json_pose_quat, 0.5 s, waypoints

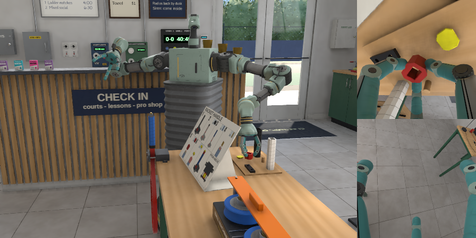R 391 -409 441, 81 7 -59, 3 -100 -7, 142, tips 0 -82 147, 71 41 147, -71 41 147. L 416 454 53, 26 17 -95, -74 -59 -31, 33, tips 0 24 146, 22 -13 146, -22 -12 146. Base. Camera 1853 718 598, -88 -40 -25, -41 91 -1
{"right": {"position": [0.391, -0.409, 0.441], "rotation": [0.041, -0.891, 0.002, -0.452], "gripper": 0.142, "thumb": [0.000, -0.082, 0.147], "index": [0.071, 0.041, 0.147], "middle": [-0.071, 0.041, 0.147]}, "left": {"position": [0.416, 0.454, 0.053], "rotation": [0.134, -0.889, 0.431, -0.082], "gripper": 0.033, "thumb": [0.000, 0.024, 0.146], "index": [0.022, -0.013, 0.146], "middle": [-0.022, -0.012, 0.146]}, "base": [0.000, 0.000, 0.000]}

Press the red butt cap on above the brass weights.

{"right": {"position": [0.390, -0.409, 0.441], "rotation": [0.041, -0.891, 0.002, -0.453]}, "left": {"position": [0.421, 0.435, 0.189], "rotation": [0.142, -0.869, 0.463, -0.097], "gripper": 0.019, "thumb": [0.000, -0.001, 0.133], "index": [-0.010, 0.006, 0.126], "middle": [0.010, 0.004, 0.127]}, "base": [0.000, -0.001, 0.001]}
